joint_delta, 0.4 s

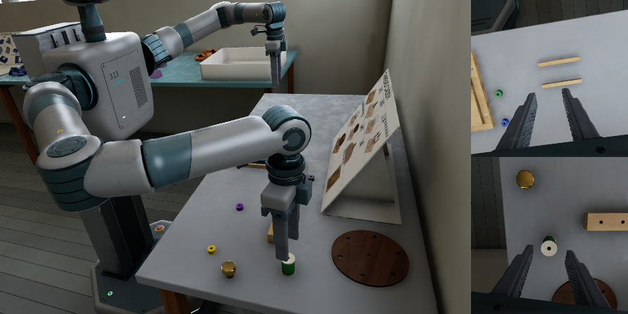R joints 88 44 -85 78 -93 93 -138, 704 -353 83, 0 0 -100, 15 99 0, 52. L joints 118 72 -111 113 -80 92 -141, 501 451 164, 1 0 -100, 0 100 0, 41. Torso joints 622. Base. Camera 810 -837 583, -33 80 -50, 94 33 -10

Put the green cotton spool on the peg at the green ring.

R464499492497482462499500 B500500500
